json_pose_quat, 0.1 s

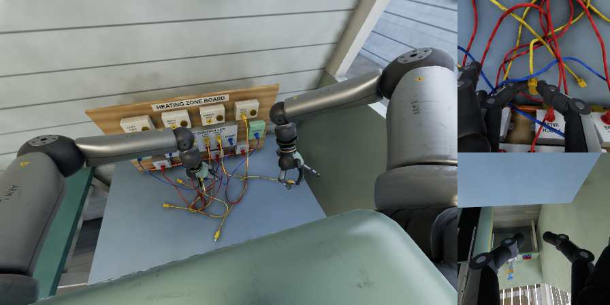R 328 -347 187, -57 -14 -81, 13 -99 8, 25, tips 0 -22 145, 23 102 129, 0 21 146, -23 103 129. L 487 27 111, 14 -4 -99, 6 100 -3, 6, tips 0 11 144, 23 -78 145, 0 -13 146, -23 -78 145. Base. Camera 128 -19 775, 58 -14 -80, -24 -97 0
{"right": {"position": [0.328, -0.347, 0.187], "rotation": [0.056, 0.950, 0.049, -0.303], "gripper": 0.025, "thumb": [0.000, -0.022, 0.145], "index": [0.023, 0.102, 0.129], "middle": [0.000, 0.021, 0.146], "ring": [-0.023, 0.103, 0.129]}, "left": {"position": [0.487, 0.027, 0.111], "rotation": [0.069, 0.029, 0.997, -0.016], "gripper": 0.006, "thumb": [0.000, 0.011, 0.144], "index": [0.023, -0.078, 0.145], "middle": [0.000, -0.013, 0.146], "ring": [-0.023, -0.078, 0.145]}, "base": [0.000, 0.000, 0.000]}

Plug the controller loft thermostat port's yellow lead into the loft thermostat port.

{"right": {"rotation": [0.056, 0.950, 0.049, -0.302], "thumb": [0.000, -0.022, 0.144]}, "left": {"position": [0.474, 0.033, 0.147], "rotation": [0.096, 0.047, 0.994, -0.014], "gripper": 0.000, "thumb": [0.000, -0.024, 0.118], "middle": [0.000, 0.040, 0.100]}}
